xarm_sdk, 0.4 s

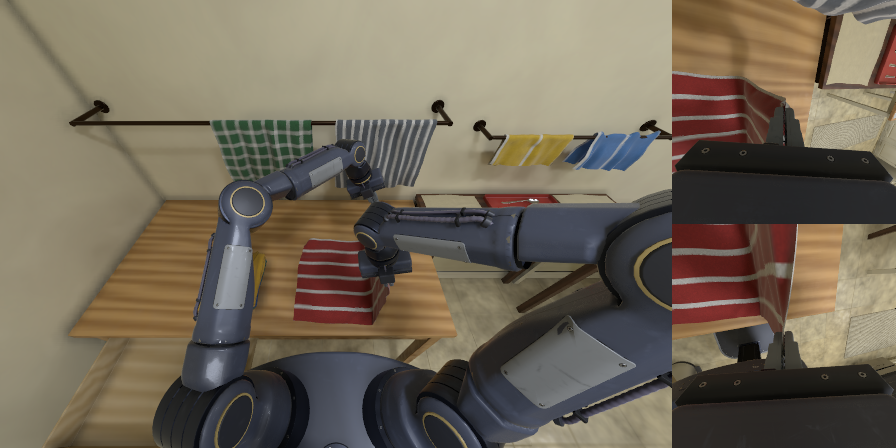R 318 -134 1070, 0 -26 -97, 0 -97 26, 2. L 612 -134 1069, 9 -44 -90, 0 -90 44, 2. Base. Head 0 49. Camera 51 -1 1597, 66 0 -75, 0 -100 0
right.set_servo_cartesian([318.0, -134.0, 1070.3, 165.0, 0.0, -0.1])
right.set_gripper_position(15)
left.set_servo_cartesian([611.7, -133.8, 1069.0, 153.9, -4.8, 2.3])
left.set_gripper_position(16)
base.move(0.0, 0.0, 0.0)
head.move(0.0, 48.8)

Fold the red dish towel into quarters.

right.set_servo_cartesian([319.1, -103.3, 1049.8, 161.8, 0.2, -0.1])
right.set_gripper_position(0)
left.set_servo_cartesian([613.3, -103.2, 1049.0, 152.9, -2.8, 1.4])
left.set_gripper_position(8)
head.move(-0.1, 48.7)
